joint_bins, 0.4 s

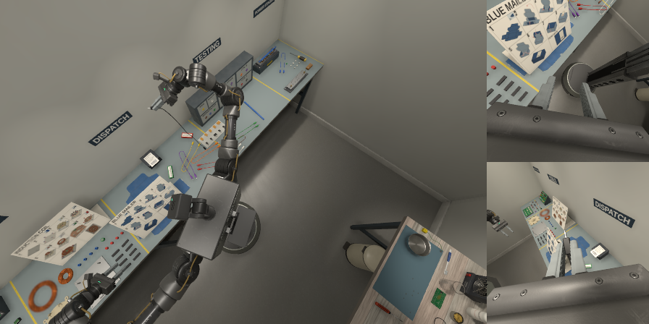R joints 153 68 -96 95 -73 39 104, 469 -381 755, 60 64 -48, 70 -71 -8, 11. L joints 126 73 -116 102 -74 48 45, 429 401 411, -5 -65 -76, -99 -8 13, 44. Torso joints 917. Base. Camera -143 23 1512, 13 -33 -94, -94 -33 -2

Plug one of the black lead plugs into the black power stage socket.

128 128 128 128 128 128 128 0 128 128 128 128 128 128 128 101 128 128 128 128
